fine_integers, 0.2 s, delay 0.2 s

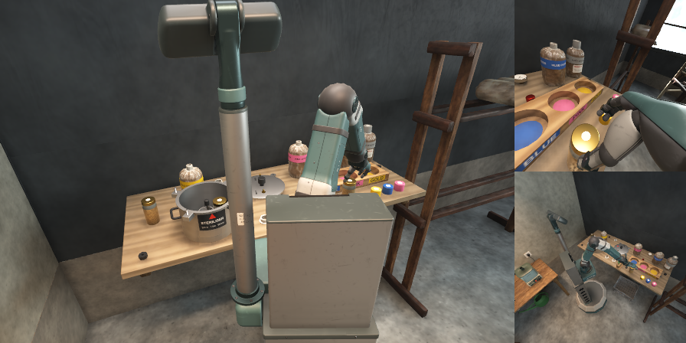R 540 -264 139, 37 20 -91, 48 -88 0, 74, tips 15 2 125, 24 91 126, 6 92 125. Base. Camera -577 114 762, 89 3 -46, 2 -100 -4
54050,-26363,13946,-28768,-7403,-6348,7443,1522,204,12455,2398,9132,12562,624,9163,12541,0,0,0

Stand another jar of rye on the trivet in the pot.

55271,-25604,10947,-28644,-7727,-6313,6791,1534,411,12455,2395,9063,12561,621,8889,12542,-7,0,-5
